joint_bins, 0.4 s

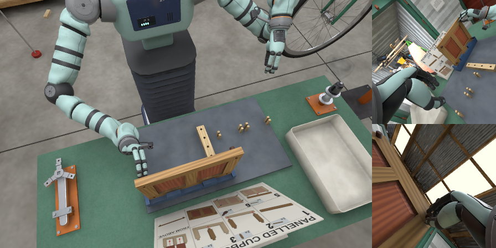R joints 45 45 -54 89 -69 -63 133, 636 -179 254, 100 1 1, -1 27 96, 6, tips 12 29 105, 21 47 106, 5 48 105. L joints 28 46 20 133 108 -129 62, 416 299 283, 18 -7 -98, -92 34 -20, 26, tips 13 -20 104, 20 -58 105, 6 -59 105. Torso joints 289. Base. Camera 814 -98 832, -44 12 -89, 29 96 -2

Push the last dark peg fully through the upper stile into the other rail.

129 127 128 125 127 129 130 0 128 128 128 128 127 127 127 129 128 128 128 128 128 128 128 128 80 128 128 128 128 128 128 128 128 128 128 128 128 128
